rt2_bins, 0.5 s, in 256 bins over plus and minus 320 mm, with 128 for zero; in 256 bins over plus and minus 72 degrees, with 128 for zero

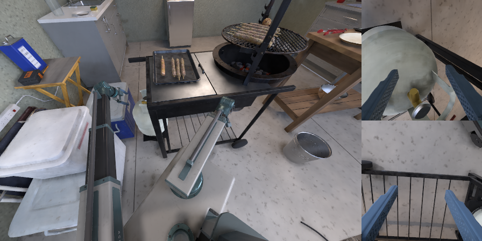R 62 -579 606, 0 0 -100, 72 69 0, 80. L 757 -413 644, 13 -53 -84, 62 -62 49, 80. Camera 3 -63 1298, 34 -50 -80, -83 -56 0

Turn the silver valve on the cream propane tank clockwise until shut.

0 128 128 128 128 128 128 0 129 129 128 127 128 128 0
